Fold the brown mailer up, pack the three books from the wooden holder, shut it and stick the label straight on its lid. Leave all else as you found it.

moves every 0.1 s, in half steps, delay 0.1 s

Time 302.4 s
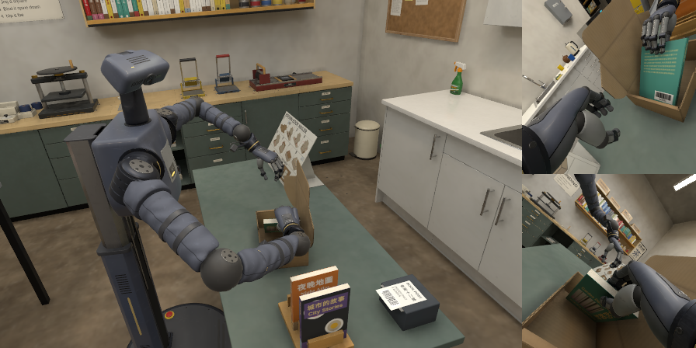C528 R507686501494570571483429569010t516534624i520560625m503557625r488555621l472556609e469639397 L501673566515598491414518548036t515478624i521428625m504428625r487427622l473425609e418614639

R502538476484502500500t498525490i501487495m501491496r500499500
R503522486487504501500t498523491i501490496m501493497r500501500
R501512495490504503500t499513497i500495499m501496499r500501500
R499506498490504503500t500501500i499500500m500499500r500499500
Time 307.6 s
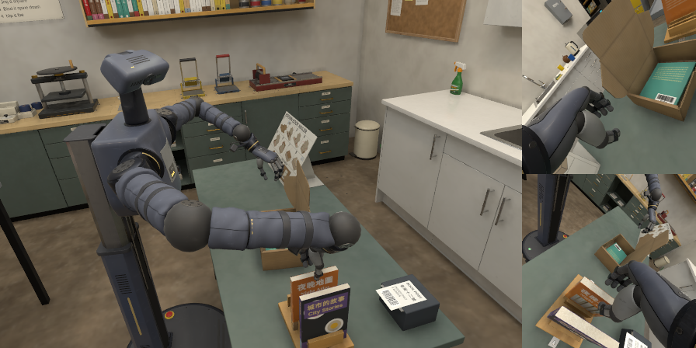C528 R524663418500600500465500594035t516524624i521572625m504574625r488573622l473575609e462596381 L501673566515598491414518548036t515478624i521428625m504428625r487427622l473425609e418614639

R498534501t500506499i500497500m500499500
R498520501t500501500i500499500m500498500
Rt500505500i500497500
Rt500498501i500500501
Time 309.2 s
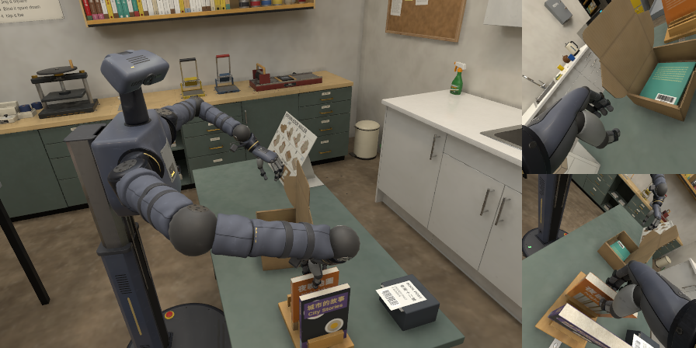C528 R523670418500600500465500594015t515529625i521561626m504557626r487556622l473554610e463598382 L501673566515598491414518548036t515478624i521428625m504428625r487427622l473425609e418614639

Rt502525492i499487496m500496497
Rt504534485i499482493m501493495r501496499
Rt503532486i499484493m501491495
Ri499483493r500495498l501497499
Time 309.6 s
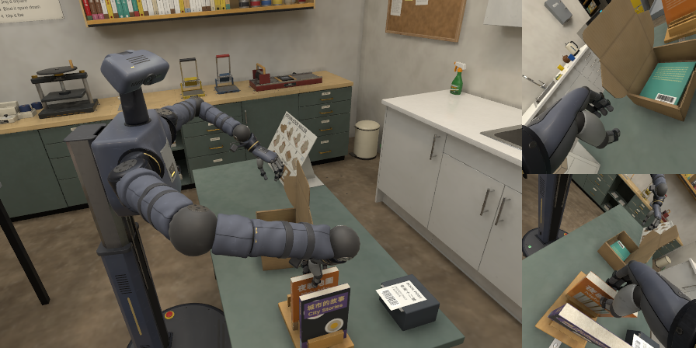C528 R524670418500600500465500594010t516533624i521558625m504557625r488556622l473555610e463598382 L501673566515598491414518548036t515478624i521428625m504428625r487427622l473425609e418614639

Ri499482493m500490496
hold
R500492500r501495498l500499499
R500456500
R500412500
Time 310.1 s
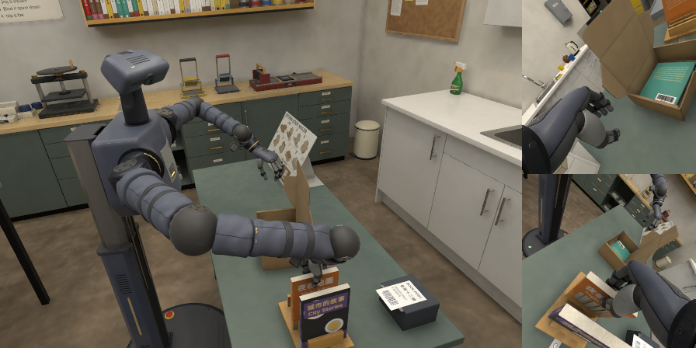C528 R523670418500600500465500594010t516532624i521558626m504557625r487555622l473553609e463598382 L501673566515598491414518548036t515478624i521428625m504428625r487427622l473425609e418614639

R497388507
R491394520500504500500
R477432551498508501500
R466472583500514500500
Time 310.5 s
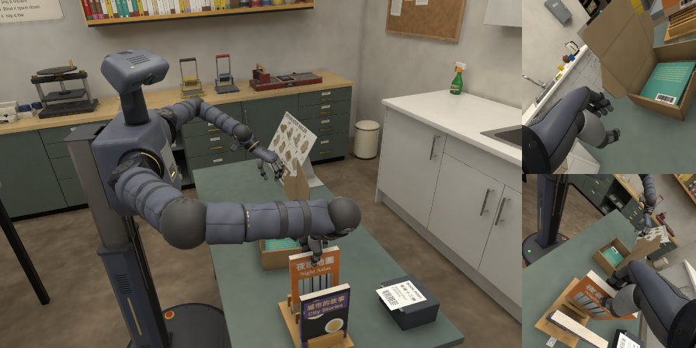C528 R523650419500600500466500594010t516533624i521559626m504557625r488554621l473553609e460592380 L501673566515598491414518548036t515478624i521428625m504428625r487427622l473425609e418614639

R461494598500516500500
R459500602501518502500e491490496
R459500602502518499500e496486500
R460502596502516499500e500484504
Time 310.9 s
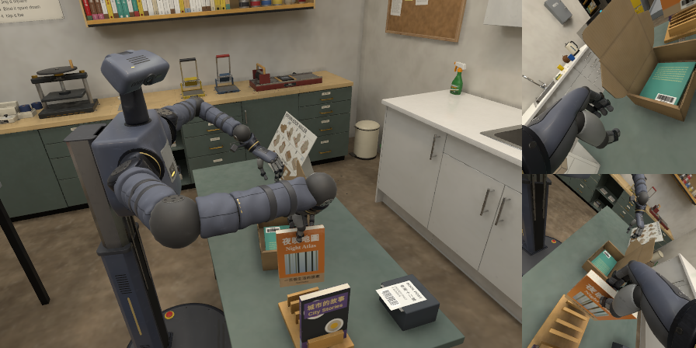C528 R515647439500600499477501597010t517533624i521559626m504557625r488554621l473553608e456590379 L501673566515598491414517548036t515478624i521428625m504428625r487427622l473425609e418614639

R473500560e502492503
R492500521t501531487i499481492
hold
R501500497
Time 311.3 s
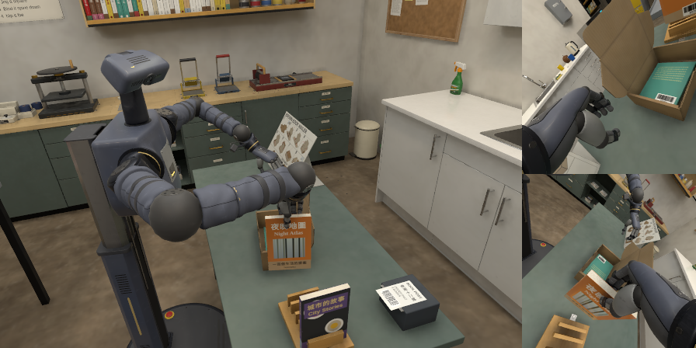C528 R509647452500600499483501599010t517533624i522559626m504557626r488554621l473553608e457588379 L501673566515598491414518548036t515478624i521428625m504428625r487427622l473425609e418614639

hold
R498498501500502500500
R497498523503500501500
R495500561509498499500
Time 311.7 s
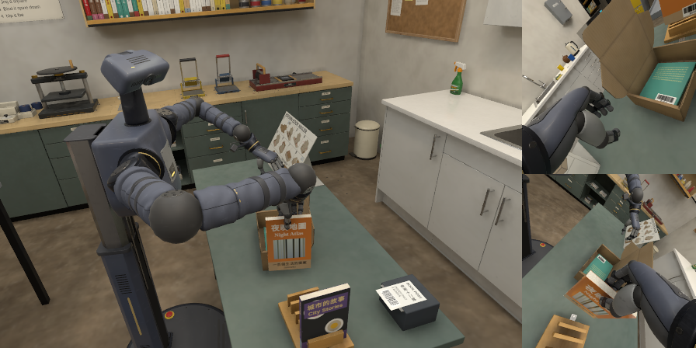C528 R509647452500600500484500599010t517532624i523558626m504556625r488554621l473553609e457588379 L501673566515598491414518548036t515478624i521428625m504428625r487427622l473425609e418614639

R494502590514498501500
R490502599514498501500t500532486l501500500
R490502599514498501500
R489502598516498500500
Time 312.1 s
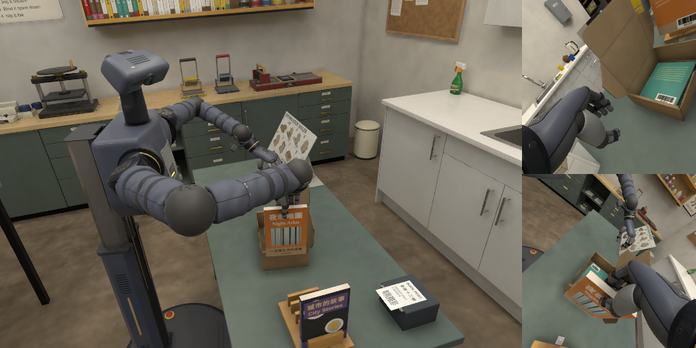C528 R508648468499600508483492598010t517532624i523558626m504556625r488554621l473553609e463588384 L501673566515598491414518548036t515478624i521428625m504428625r487427622l473425609e418614639

R493506593522498501500
R499510587527498502500
R503522575532500502500
R501534560536500502500
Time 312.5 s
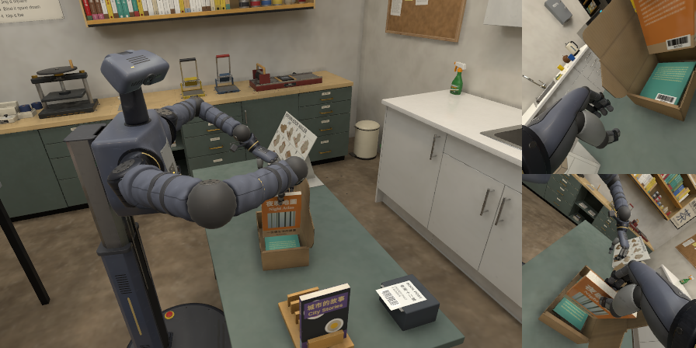C528 R506650489497597522481478596010t517532624i523558626m504556625r488555621l473554609e472591392 L501673566515598491414518548036t515478624i521428625m504428625r487427622l473425609e418614639

R500544547536500502500t499531486
R498550536536500502500
R498562524537502503500
R497580511537502503500
